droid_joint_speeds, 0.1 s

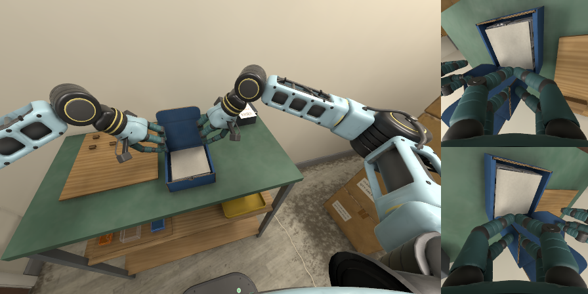R joints 82 47 -73 105 92 -69 -42, 514 -73 163, 23 49 -84, -22 87 45, 0, tips 19 -6 131, 19 7 130, -19 8 131, -19 -9 131. L joints 88 47 -81 105 95 -66 -43, 515 69 164, 22 -49 -84, 23 87 -44, 0, tips 18 5 131, 19 -8 131, -19 -8 132, -19 8 131. Torso joints 671. Base. Head -15 47. Camera 131 -20 521, 66 -18 -73, -26 -97 0

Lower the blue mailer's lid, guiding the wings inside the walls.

[-0.21, 0.34, -0.10, 0.65, -0.71, 0.45, 0.45, 1.00, 0.000, 0.000, 0.000, 0.000, 0.000, 0.000, 0.000, 0.000, 0.000, 0.000, 0.000, 0.000, -0.01, 0.35, -0.31, 0.71, -0.81, 0.51, 0.55, 1.00, 0.000, 0.000, 0.000, 0.000, 0.000, 0.000, 0.000, 0.000, 0.000, 0.000, 0.000, 0.000, -0.001, 0.000, 0.000, 0.00, 0.00, 0.00]
